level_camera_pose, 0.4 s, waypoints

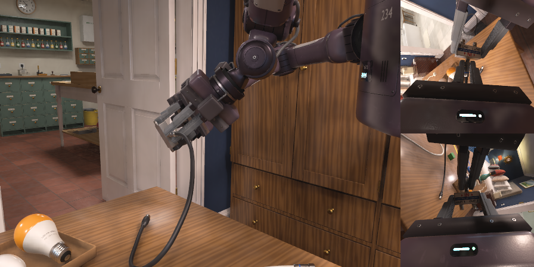R -63 130 656, -44 29 -85, -50 -87 -4, 54. L -51 124 621, -73 67 16, 69 70 18, 11. Base. Camera 294, 0 20 98, 100 -1 0
R484533414456529415450413496054 L487531405427567516569570518011 B500500500

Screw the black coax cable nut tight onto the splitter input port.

R485533414457529415450414496040 L487531405428567515569570518023 B501500500
